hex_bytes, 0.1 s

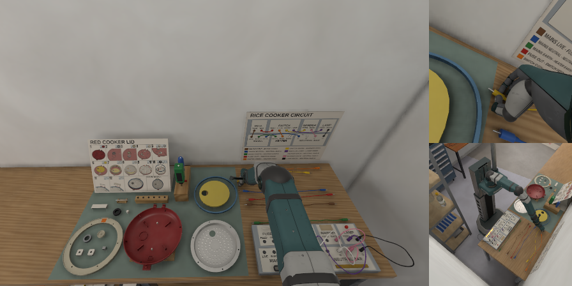R 149 941 716, -20 98 5, 25 0 97, 1, tips 18 34 106, 19 56 108, 7 43 72. Base. Camera 940, 0 66 75, 100 0 0

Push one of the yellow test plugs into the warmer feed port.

800800800800800800FFF800800800800800800800800800800800800
